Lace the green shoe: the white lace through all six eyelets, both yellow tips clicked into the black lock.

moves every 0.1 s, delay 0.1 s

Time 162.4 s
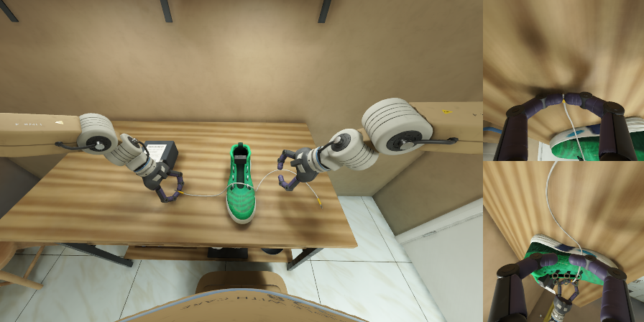C549 R531606330458582538500542409015t500484630i500515631e612533291 L444631327538592499525491596002t500510629i500491630e388535290 E500548

Lt500504500i500496500
Lt500506500i500494499
Lt500505500
Lt500503500i500497500
hold
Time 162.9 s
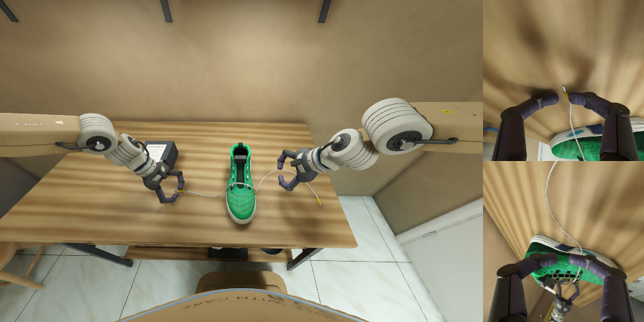C549 R531606330458582538500542409015t500484630i500515631e612533291 L444631327538592499525491596014t500516630i500485630e388535290 E500548

L501498499
L501497499
L500495499
L500492499
L500489499498496500500
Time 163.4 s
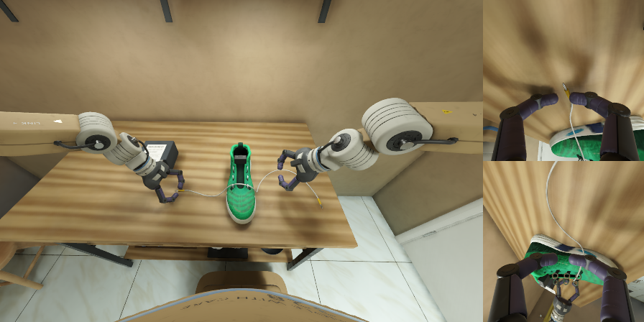C549 R531606330458582538500542409015t500484630i500515631e612533291 L444630327538592499525491596015t500516630i500485630e388535290 E500548

L501486498495489501500
L502486498493482503500
L503489499490473504500
L503491498487465505500e509495505
L503493498486460506500e509498506
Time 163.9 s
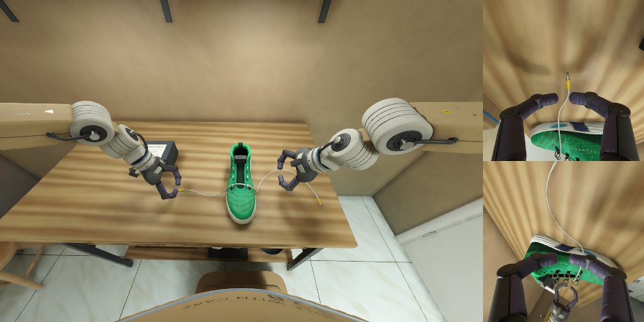C549 R531606330458582538500542409015t500484630i500515631e612533291 L445624327535594500491504600015t500516630i500485630e388532289 E500548

L504493499486458506500e510499507
L504494498487457506500
L504494498488456506500
L504495498489457506500
L504495499490457505500
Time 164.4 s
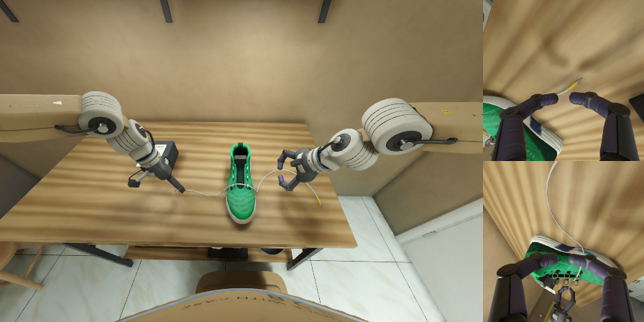C549 R531606330458582538500542409015t500484630i500515631e612533291 L446621326524597500422520559015t500516630i500485630e392531292 E500548

L503498498491456505500
L502500498491456506500e513502508
L502502499492456506500
L503503499494455505500
L503504498495456505500
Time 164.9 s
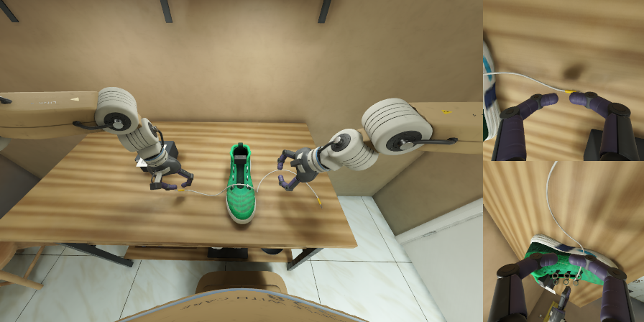C549 R531606330458582538500542409015t500484630i500515631e612533291 L448622326514599500403513478015t500516630i500485630e397533295 E500548

Re499502501 L502504498495456505500e515499507
Re500502501 L502504498496456506500e517496507
L502502499498462505500e514497506
L501500499499479503500
hold
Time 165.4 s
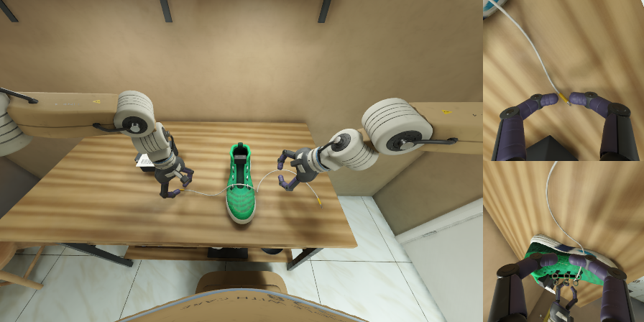C549 R531606330457582538500542409015t500484630i500515631e612534291 L449624326505600500444503417015t500516630i500485630e404534298 E500548

hold
hold
hold
L500501498500487501500e505498501
L501502498500474503500
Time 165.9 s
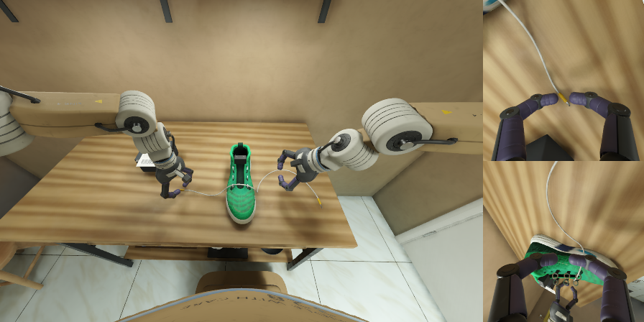C549 R531606330457582538500542409015t500484630i500515631e612534291 L449624326504600500448502415015t500516630i500485630e405533299 E500548

L501501499500477503500e508500504
R500498499 L501500499500485502500
L500500499500492501500
L500500499500498500500
hold
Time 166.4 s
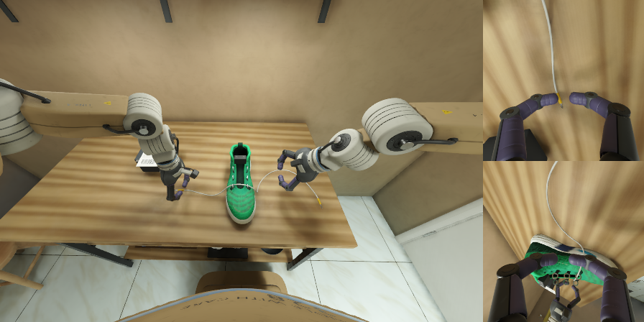C549 R531606330457582538500542409015t500484630i500515631e612534291 L449625326500600500476500403015t500516630i500485630e408533300 E500548

hold
L498500501500496500500
L497502503500492500500
L496505506500488500500
L495507507500486500500
L496508504500490500500
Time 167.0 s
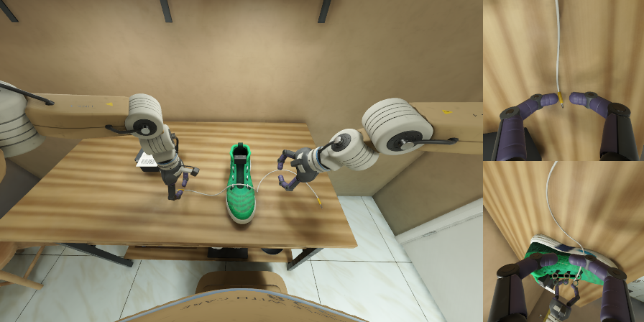C549 R531606330457582538500542409015t500484630i500515631e612534291 L448627328500600500487500401015t500516630i500485630e408535300 E500548

L498508502
L500506500501499500500
L500504499
hold
hold
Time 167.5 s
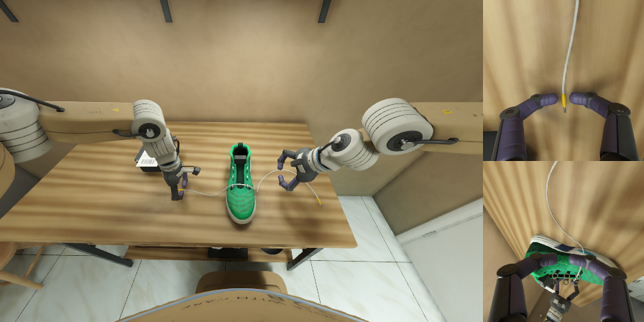C549 R531606330457582538500542409015t500484630i500515631e612534291 L447631329500600500497500400015t500516630i500485630e408538300 E500548

L500499499
hold
Lt500495500i500504500
hold
Lt500495500i500504500
Lt500497500i500505500
Lt500497500
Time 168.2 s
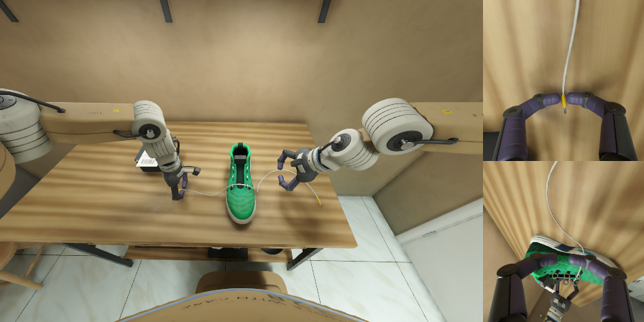C549 R531606330457582538500542409015t500484630i500515631e612534291 L447632329500600500497500400006t500511630i500489630e408538300 E500548

Lt500497500i500505500
Lt500497500i500505500
Lt500501500i500501500
Lt500499499i500503498
Lt500497497i500506495
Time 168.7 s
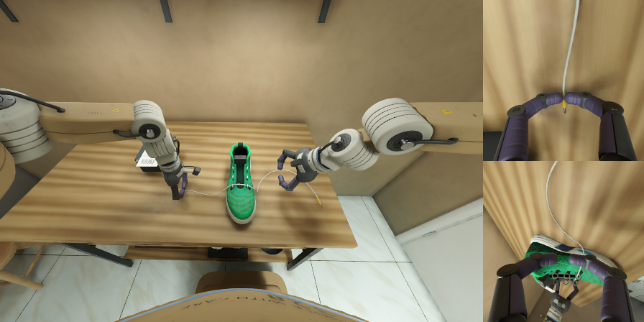C549 R531606330457582538500542409015t500484630i500515631e612534291 L447631329500600500497500400001t500510630i500492631e408538300 E500548

Li500505496
Lt500496498i500506497
hold
hold
hold
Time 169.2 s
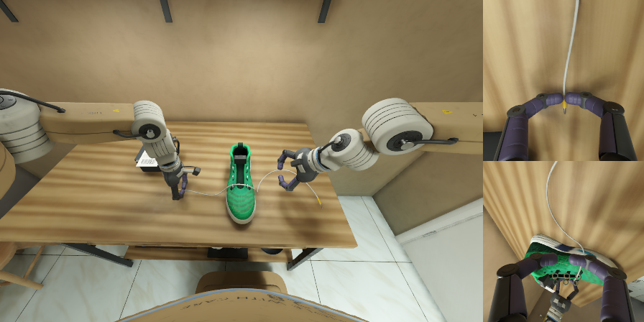C549 R531606330457582538500542409015t500484630i500515631e612534291 L447632329500600500497500400001t500510630i500492630e408538300 E500548

hold
Rt500501500i500499499 L499497499
L500495499
Rt500501500i500499500 L501491498501505499500
L501486498502511499500
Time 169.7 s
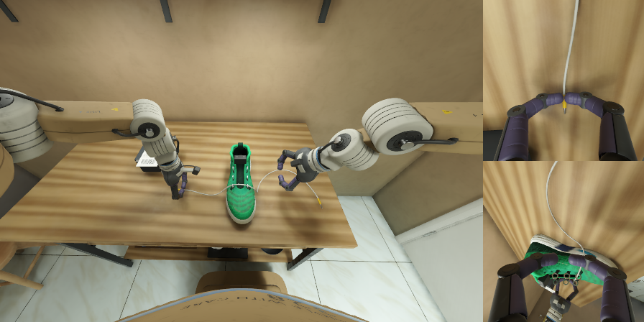C549 R531606330457582538500542409014t500484630i500515630e612534291 L447630329500600500495500400001t500510630i500492631e408538300 E500548

L502483498503520498500e494485498
L503480499505529498500
R498498498 L505480499507537498500
R495498498500500499500 L507482499508542498500
R490498498499501499500 L510485499509545499500
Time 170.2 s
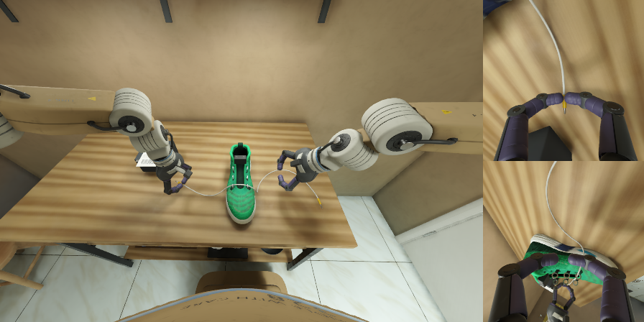C549 R530606330458582538500542409013t500485630i500514631e612534291 L449621329506599508447510416001t500510630i500492631e404530298 E500548

R485497498499502499500 L513489499510546499500e495490496
R481496498500502498500 L515492500512544500500e498490497
R478495497500502497500 L517494500513545502500
R477495497499502497500e470488512 L518495499514545503500
R478496497499502498500 L518496499514544504500
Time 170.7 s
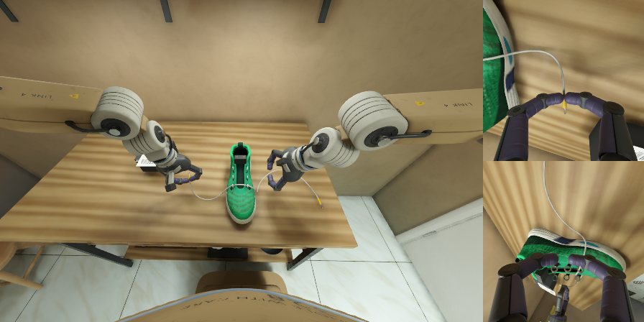C549 R521605329462584538499541409013t500485630i500514631e601531296 L458617330517597520403519489001t500510630i500492631e401525296 E500548

R478496497499502498500 L518496500516543505500
R478496497499502498500 L518496500517542505500
R477495497499501498500 L518495499517542507500
R477495497499501497500 L518495499519542508500e505495501
R478496497499502497500 L519495500520542509500
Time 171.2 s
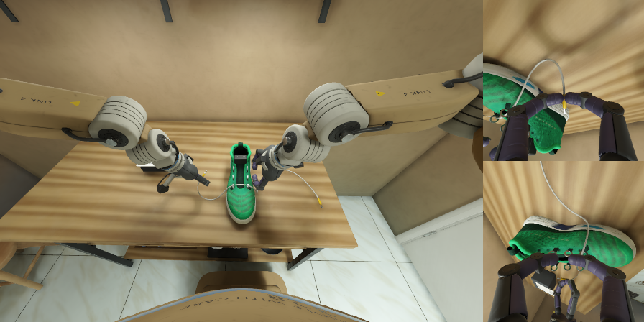C549 R509603328466587537498539408013t500485630i500514631e585526301 L468615331527591531425500566001t500510630i500492631e403524296 E500548

R480496497 L517496500519538509500
R488497498500501499500 L510497499512523505500
L504498498504508502500
hold
hold
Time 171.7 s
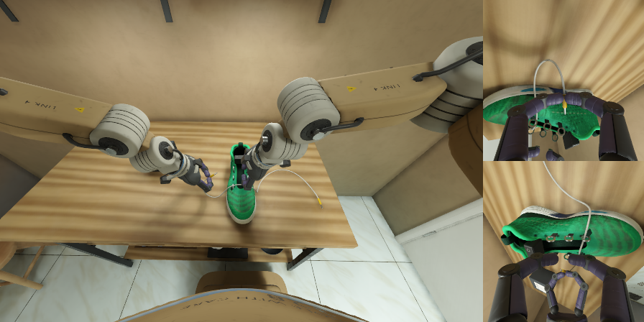C549 R502603328470588537497538408013t500485630i500514631e574524302 L474614331533587537462476590001t500510630i500492631e405523297 E500548

hold
hold
hold
R492499498500501500500 L508498500508514504500
R485499497500502499500 L516497500516527508500
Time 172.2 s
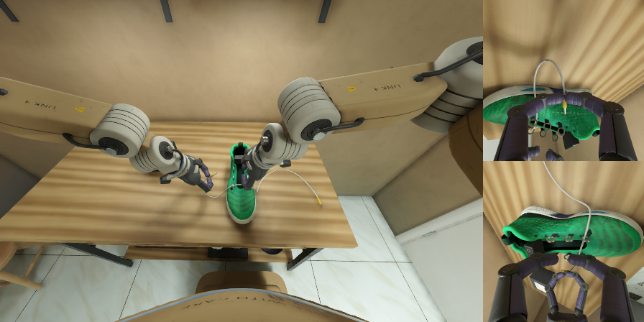C549 R502603328470588537497538408013t500485630i500514631e574524302 L474614331533587537465475590001t500510630i500492631e405523297 E500548

R486502497499501498500 L517497498515525508500
R490506498 L516498497510517506500
R495509498 L515499497506509503500e513499504
R499509499 L513500497
R501506499 L509499497501501500500
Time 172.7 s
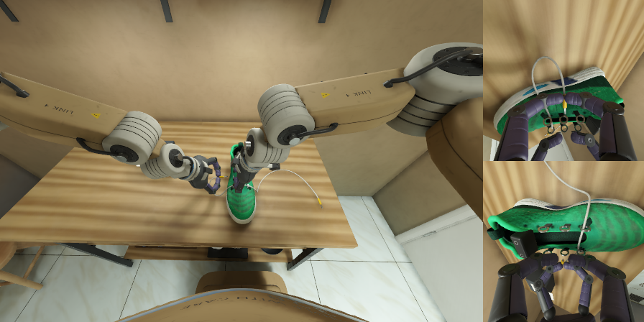C549 R496606327472589536496537407013t500485630i500514631e566526302 L482613331538582542500455589001t500510630i500492631e410523299 E500548

R501504499 L505499498
hold
L502499499
hold
R501499498
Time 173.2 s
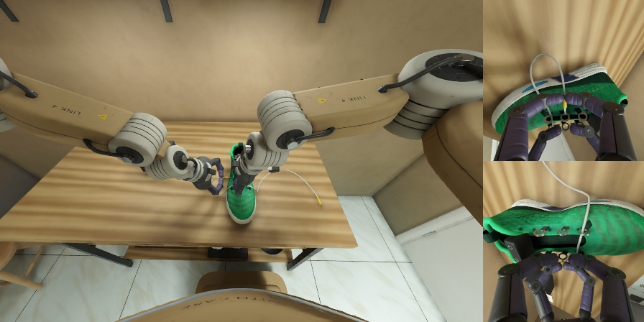C549 R496608327472589537496537407013t500485630i500514631e566528303 L485614331538582542500454589001t500510630i500492631e413523299 E500548

hold
hold
hold
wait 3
L501498498
hold
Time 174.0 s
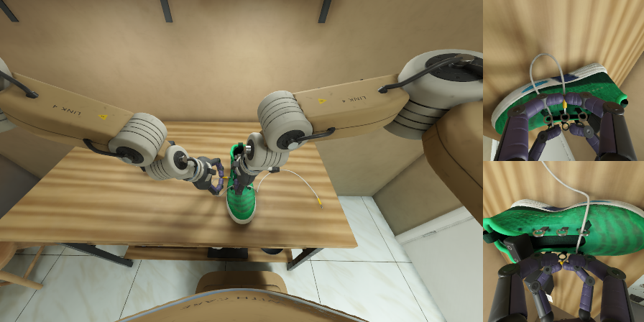C549 R496608327472589537496537407013t500485630i500514631e566528303 L485614331538582542500454589001t500510630i500492631e413523299 E500548

hold
hold
hold
L502499499499500501500
R500499499500501500500 L503498499
